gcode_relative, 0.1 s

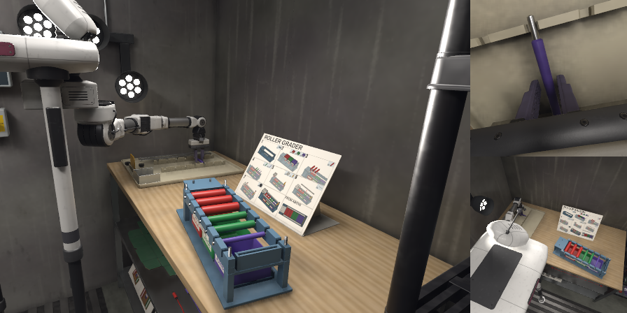R 818 370 27, 1 -1 -100, -100 5 -1, 26. Base. Camera 95 -1160 516, 52 81 -27, 85 -53 4

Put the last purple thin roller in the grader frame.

G91 G1 X0.0 Y0.0 Z0.0 A0.0 B0.0 C0.0 S0.1
